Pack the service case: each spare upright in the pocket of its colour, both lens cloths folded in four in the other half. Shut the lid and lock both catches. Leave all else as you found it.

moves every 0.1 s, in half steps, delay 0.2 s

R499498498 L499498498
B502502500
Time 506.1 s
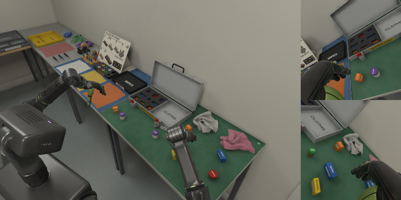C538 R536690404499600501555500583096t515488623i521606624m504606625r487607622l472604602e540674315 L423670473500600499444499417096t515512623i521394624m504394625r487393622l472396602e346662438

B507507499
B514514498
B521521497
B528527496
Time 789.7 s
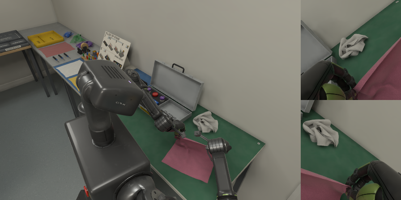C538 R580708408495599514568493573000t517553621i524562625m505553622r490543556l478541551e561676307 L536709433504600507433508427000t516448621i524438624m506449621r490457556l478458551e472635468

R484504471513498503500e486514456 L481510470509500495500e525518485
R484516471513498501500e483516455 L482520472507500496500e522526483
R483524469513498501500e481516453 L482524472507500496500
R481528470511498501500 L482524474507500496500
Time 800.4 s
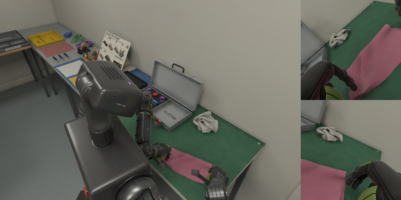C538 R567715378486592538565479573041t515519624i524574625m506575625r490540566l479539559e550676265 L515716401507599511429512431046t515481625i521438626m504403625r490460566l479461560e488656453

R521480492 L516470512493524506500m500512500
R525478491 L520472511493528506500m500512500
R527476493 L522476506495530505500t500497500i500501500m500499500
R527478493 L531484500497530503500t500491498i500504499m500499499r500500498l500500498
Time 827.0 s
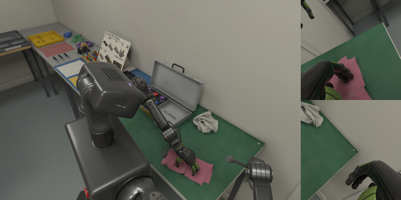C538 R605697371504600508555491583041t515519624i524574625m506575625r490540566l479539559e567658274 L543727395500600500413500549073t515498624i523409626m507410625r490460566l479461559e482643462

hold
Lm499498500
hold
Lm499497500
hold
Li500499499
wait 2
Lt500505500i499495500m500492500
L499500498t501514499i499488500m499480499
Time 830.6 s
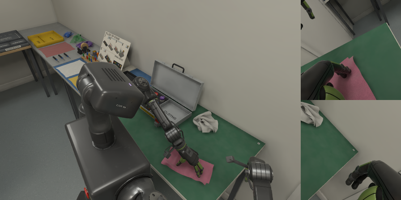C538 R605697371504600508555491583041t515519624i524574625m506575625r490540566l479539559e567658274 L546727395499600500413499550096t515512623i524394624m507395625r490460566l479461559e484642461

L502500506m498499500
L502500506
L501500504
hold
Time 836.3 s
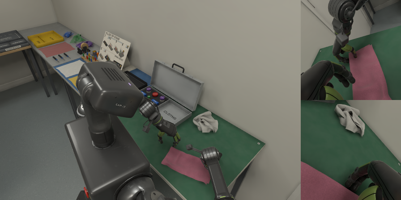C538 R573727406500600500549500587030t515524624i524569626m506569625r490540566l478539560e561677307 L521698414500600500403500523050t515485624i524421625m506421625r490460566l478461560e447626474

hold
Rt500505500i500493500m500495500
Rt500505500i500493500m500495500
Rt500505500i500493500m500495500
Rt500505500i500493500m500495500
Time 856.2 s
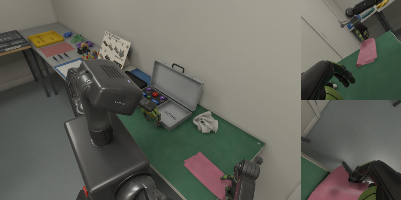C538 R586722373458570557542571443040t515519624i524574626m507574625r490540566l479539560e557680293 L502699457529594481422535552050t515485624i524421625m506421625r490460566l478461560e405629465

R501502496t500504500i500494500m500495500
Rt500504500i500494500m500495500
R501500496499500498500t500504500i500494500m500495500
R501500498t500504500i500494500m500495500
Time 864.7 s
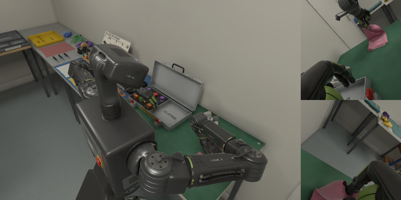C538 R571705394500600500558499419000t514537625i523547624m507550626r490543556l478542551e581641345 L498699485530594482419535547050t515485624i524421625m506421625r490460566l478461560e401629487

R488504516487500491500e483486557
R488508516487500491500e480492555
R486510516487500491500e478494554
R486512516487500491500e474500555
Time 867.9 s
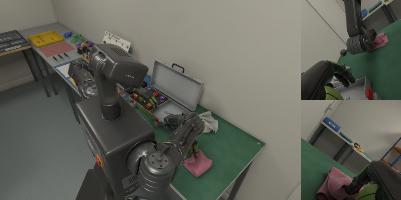C538 R556723415529586459550450430000t514537625i523546624m507550626r490543556l478542551e542646395 L498699485530594482419535547050t515485624i524421625m506421625r490460566l478461560e401629487

hold
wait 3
R498496499m497484490
R496494501502502501500t503523490i498495497m498493494r500499502l500499501
R496492501t502500498i501513502m500512500r500499504l501498505
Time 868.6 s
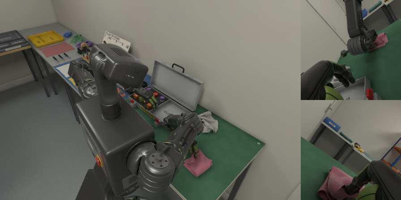C538 R556723415529586459550450430000t514537625i523546624m507550626r490543556l478542551e541647396 L498699485530594482419535547050t515485624i524421625m506421625r490460566l478461560e401629487

R498492501502500501500t501484499i501522501m500520500r500497507l501497506
R498494501t501479501i501522501m500523500r500498507l501498506
R498494501502500501500i499515499m500515499
R498494499503500503500t500494500i499508499m500506499
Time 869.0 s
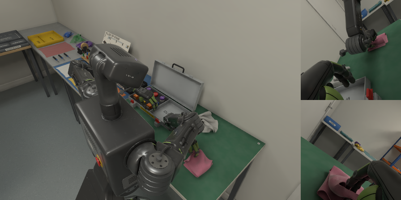C538 R555722416528587460550451429010t515535624i524558626m507561626r490541561l479540555e542646396 L498699485530594482419535547050t515485624i524421625m506421625r490460566l478461560e401629487

R498494499m500501500r500500502l500500501
R498494499502500501500l500500501
R498492501502500501500
R500492500502500501500e505502496
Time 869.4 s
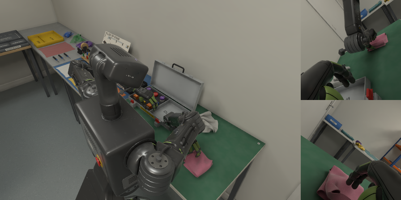C538 R555722417527588462551453428041t515519624i523574625m507575625r490540566l479539559e543645396 L498699485530594482419535547050t515485624i524421625m506421625r490460566l478461560e401629487

R498494499502502501500
R498494499502502501500
R498494501502500501500
hold
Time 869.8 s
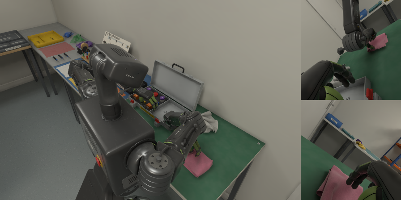C538 R555720417526589463551455427041t515519624i523575625m507575625r490540566l479539559e544645395 L498699485530594482419535547050t515485624i524421625m506421625r490460566l478461560e401629487

hold
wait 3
R501480496505500505500 L508496485501502502500t500496500i500501500m500501500
R504460491511498509500e546468477 L517496472502504501500t500491499i500504500m500503500r500500498l500500499
R513450480516496512500e567458459 L528496459503506503500t500497500i500502500m500501500r501500500
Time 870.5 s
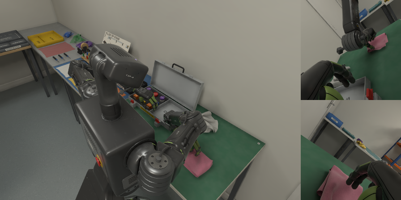C538 R555720418525590464552456427041t515519624i523575625m507575625r490540566l479539559e544644395 L498699485530594482419535547050t515485624i524421625m506421625r490460566l478461560e401629487

R524450466518492514500e580464438 L534496451504506507500t500502500m500501500r500500501l501500500
R539456454519486516500 L539496446506508507500r500500501
R550466441517482518500 L540496443506510507500
R555470435516480519500 L540496441506510507500
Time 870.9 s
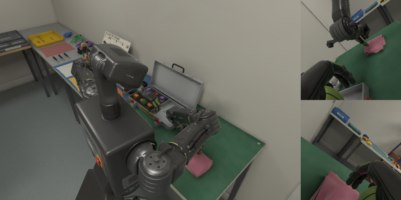C538 R557711415519595474557468424041t515519624i523575625m507575625r490540566l479539559e558636386 L503699478526595483420531551043t515481624i524424625m506422625r490460566l479461559e406629490

R554472433516480519500 L538496444507510509500
R554472433517482518500 L540496441506510507500
R552474434517482518500 L540498443506508507500
R554474433515480517500 L540500443506508507500
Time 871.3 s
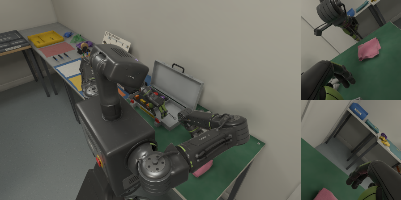C538 R569705403508599489571486431041t515519624i523575625m507575625r490540566l479539559e574625365 L512699466519597486422524558045t515483624i524423625m506423625r490460566l479461559e416628494

R553474436515480517500 L540500443505508505500
R550478442511478511500 L540500443505508503500
R548482449508474506500 L540500443505506505500
R545488454502470501500 L541500445505506505500e581488500
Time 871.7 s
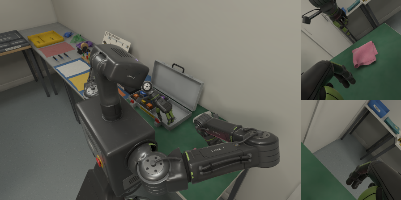C538 R579700391498600500580502440041t515519624i523575625m507575625r490540566l479539559e582617339 L520699456514598488425518563045t515483624i524423625m506423625r490460566l479461559e432625498

R546490458499470498500 L541502445504508505500e582490496
R545492461499470496500e491502430 L541502445503508503500
R543492461499470496500e488506427 L541502445505506503500
R541492460499470496500e485510430 L538502444505506505500
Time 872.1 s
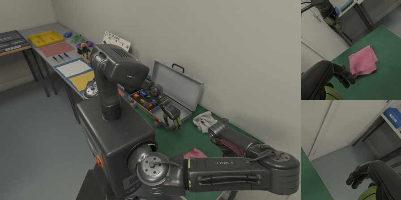C538 R589697381493600504590508458041t515519624i523575625m507575625r490540566l479539559e582614320 L528700444510599491427513568045t515483624i524423625m506423625r490460566l479461559e450622498

R543490461501468496500e480516429 L540500443505508505500
R543492459499468496500e477520425 L541502445505508503500
R543492461499470496500e476514434 L539502446505506503500
R544492463501470496500e473512441 L539500446505506503500
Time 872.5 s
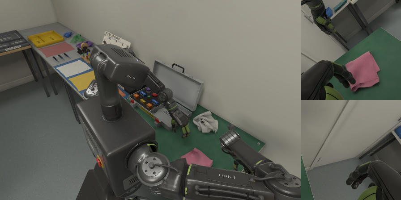C538 R601695372495600502598505482041t515519624i523575625m507575625r490540566l479539559e579616304 L539701431505600495432508573045t515483624i524423625m506423625r490460566l479461559e468618493

R542492464501470496500e471522440 L538502448504508505500
R536490465499472496500 L533502454504506505500
R529492471499476496500 L527502461503506503500
R522494481499482498500 L519500472
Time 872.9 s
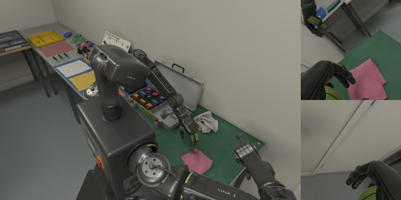C538 R611694364498600501600502505041t515519624i523575625m507575625r490540566l479539559e573620290 L547701420502600498435503576045t515483624i524423625m506423625r490460566l479461559e484616486

R515494487499488498500 L513498480502502499500
L506498490
R499496498
hold
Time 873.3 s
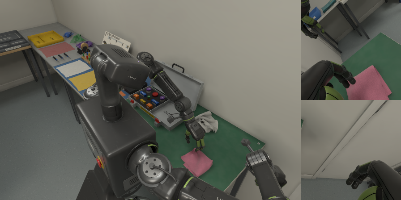C538 R617693359499600500598501519041t515519624i523575625m507575625r490540566l479539559e569622284 L553702413500600500438500578045t515483624i524423625m506423625r490460566l479461559e491617480

hold
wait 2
R495498504 L495500504
L495500505
hold
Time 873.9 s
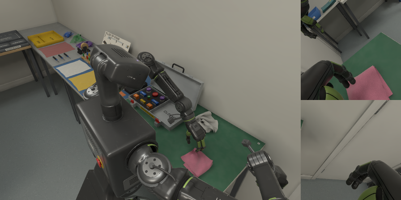C538 R617693359500600500598500519041t515519624i523575625m507575625r490540566l479539559e569622283 L553702412500600500438500578045t515483624i524423625m506423625r490460566l479461559e492617480

hold
hold
L504504491500502500500t500501500i500499500
L510512483
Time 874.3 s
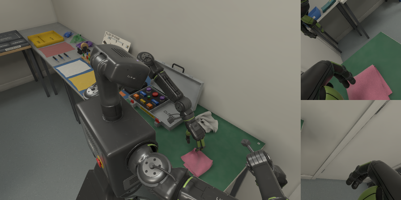C538 R617693359500600500598500519041t515519624i523575625m507575625r490540566l479539559e569622283 L553702413500600500438500578045t515483624i524423625m506423625r490460566l479461559e491617480

L516520475500502500500e530516475
L521526469e535520470
L525530464500502500500e533530470
L527530463e530550473
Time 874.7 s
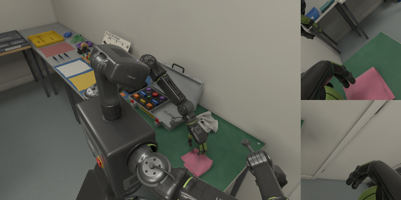C538 R617693359500600500598500519041t515519624i523575625m507575625r490540566l479539559e569622283 L556706409500600500439500579046t515484624i524423625m506423625r490460566l479461559e495620478

L525530464499502498500
L524532466499504498500
L519538472
L514542482
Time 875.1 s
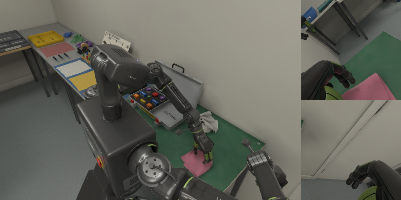C538 R617693359500600500598500519041t515519624i523575625m507575625r490540566l479539559e569622283 L562713401500600500440500580046t515484624i524423625m506423625r490460566l479461559e502628471

L506542490
L501538496
L499530498
L498520501
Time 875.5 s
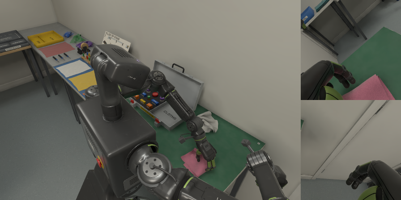C538 R617693359500600500598500519041t515519624i523575625m507575625r490540566l479539559e569622283 L565722397500600500441500581047t515484624i524422625m506423625r490460566l479461559e505636466

L498510501
hold
hold
hold
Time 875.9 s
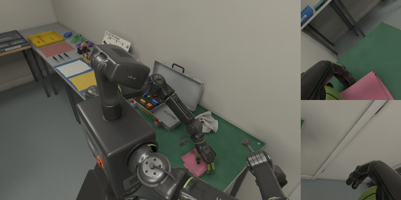C538 R617693359500600500598500519041t515519624i523575625m507575625r490540566l479539559e569622284 L565726397500600500441500581047t515484624i524422625m506423625r490460566l479461559e505640465

L496498501
L496500501
hold
L498502501
hold
L496502499
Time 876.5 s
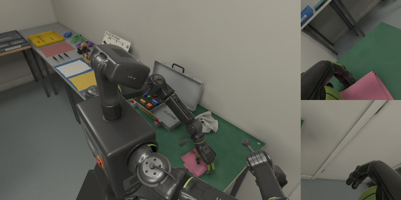C538 R617693359500600500598500519041t515519624i523575625m507575625r490540566l479539559e569622283 L565726397500600500441500581046t515484624i524422625m506423625r490460566l479461559e505641465

hold
L496502499
L498500501
hold
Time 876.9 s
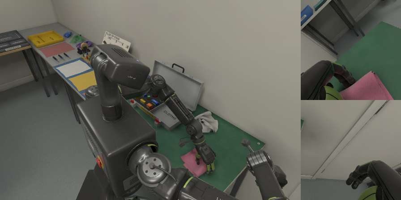C538 R617693359500600500598500519041t515519624i523575625m507575625r490540566l479539559e569622283 L565727397500600500441500581046t515484624i524422625m506423625r490460566l479461559e505641465

Lm500499501
hold
Lt501500501
L496500501t500495501i500505500m500506500
Lt500495500
L495500504t500495500i500505500m500506500
L495502504500500500500t500494500i500505500m500506500
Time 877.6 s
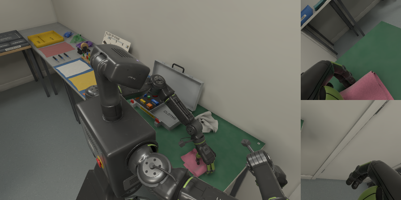C538 R617693359500600500598500519041t515519624i523575625m507575625r490540566l479539559e569622284 L565727397500600500441500581045t515484625i524424625m506423626r490460566l479461559e505641465

Li500505500m500506500
L496500501t500494500i500505500m500506500
L495500504t500492499i500505500m500507499
Lt500492499i500505500m500507499
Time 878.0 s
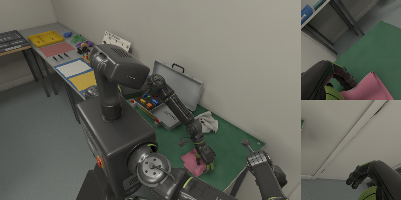C538 R617693359500600500598500519041t515519624i523575625m507575625r490540566l479539559e569622284 L565727398500600500441500581035t515481625i524431625m506430626r490460566l479461559e505641465

L495500504t501493499i500505500m500507499
L495500504t500494500i500505500m500506500
L495500504i500506500m500506500
L495500504t500495500i500506500m500506500
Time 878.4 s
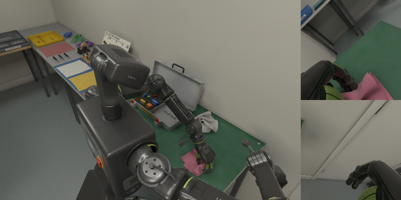C538 R617693359500600500598500519041t515519624i523575625m507575625r490540566l479539559e569622284 L565727398500600500441500581022t515474624i524437626m506437626r490460566l479461559e505641465

L495502504t500493500i500506500m500507499
Lt501493500i500507500m500508499
L495500504t500492499i500507499m500507499
Lt500498499i500508498m500507499
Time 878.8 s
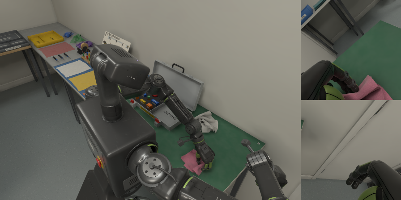C538 R617693359500600500598500519041t515519624i523575625m507575625r490540566l479539559e569622284 L564727399500600500441500581012t515470625i524443626m507442626r490460566l479461559e505641466

L495502504i499507498m499507499
Lt501491497i498505498m499505497
Lt502478493i497508496m499508494r500500497l500500498
Lt504468487i495513494m499512492
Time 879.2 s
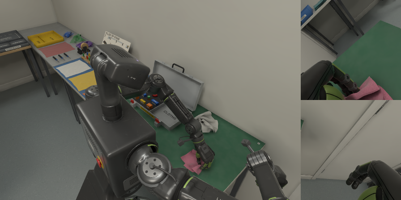C538 R617693359500600500598500519041t515519624i523575625m507575625r490540566l479539559e569622284 L564727399500600500441500581004t514468625i525450626m507449626r490460566l479461559e504641466

L496500501t505467486i495514494m498514492r500500497l500500497
Li497515493r500500497
Lt506469486i501516493r500500497l501499498
Li502517493r500500497l501499498
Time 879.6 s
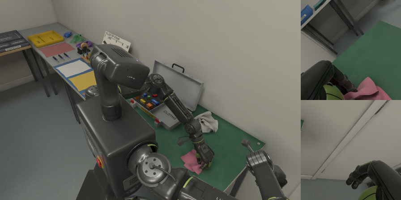C538 R617693359500600500598500519041t515519624i523575625m507575625r490540566l479539559e569622284 L564727399500600500441500581000t513464624i518449625m504450625r490460563l479461557e504641466

Lt504468485m498515491r500500497l500499498
Ll500500498
Lm498516491r500499497l500500498
L498498501l500499498
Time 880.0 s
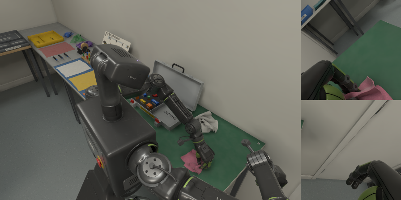C538 R617693359500600500598500519041t515519624i523575625m507575625r490540566l479539559e569622284 L564727399500600500441500581000t516464624i525451625m507449626r490460560l479460554e504641466

L497494503
L493488504r499499499l500499499
L490478509
L489470511r500498499
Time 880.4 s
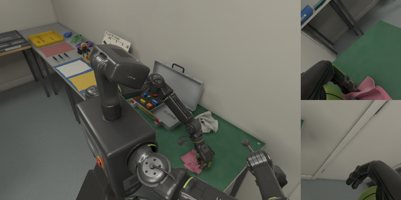C538 R617693359500600500598500519041t515519624i523575625m507575625r490540566l479539559e569622284 L564727399500600500441500581000t515464624i525451625m506449626r490459557l479459552e504641467

L489466511
L487464512
L489464513
L489464511
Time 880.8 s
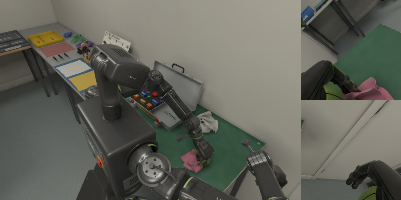C538 R617693359500600500598500519041t515519624i523575625m507575625r490540566l479539559e569622284 L562722401500600500441500581000t515464624i525451625m506449626r490457556l478458551e502637470

L489468511r499500500e491474513
L490472509
L491478507
L493482506
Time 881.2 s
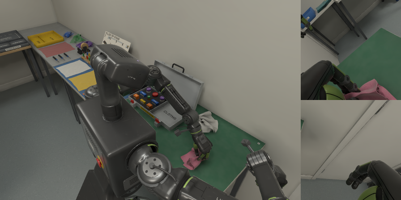C538 R617693359500600500598500519041t515519624i523575625m507575625r490540566l479539559e569622283 L560714404500600500441500581000t515464624i525451625m506449626r490457556l478458551e500632473

L495490504
hold
hold
hold
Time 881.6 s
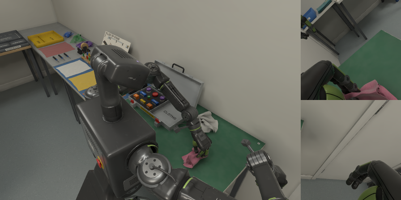C538 R617693359500600500598500519041t515519624i523575625m507575625r490540566l479539559e569622283 L559711405500600500441500581000t515464624i525451625m506449626r490457556l478458551e499629475

hold
hold
L498498499
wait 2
L491484507499500498500
L485468514
L480454524
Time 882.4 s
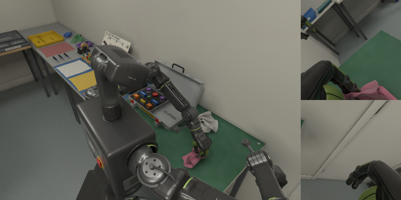C538 R617693359500600500598500519041t515519624i523575625m507575625r490540566l479539559e569622283 L559711405500600500441500581000t515464624i525451625m506449626r490457556l478458551e499629474

L477446531
L475444538e464464529
L476446542e460470530
L477458552502498501500
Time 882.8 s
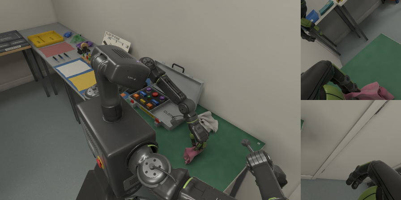C538 R617693359500600500598500519041t515519624i523575625m507575625r490540566l479539559e569622283 L556701411501600500441501581000t515464624i525451625m506449626r490457556l478458551e493624480

L477470560
L479478568502498501500
L478484570503498503500
L479486572503498503500
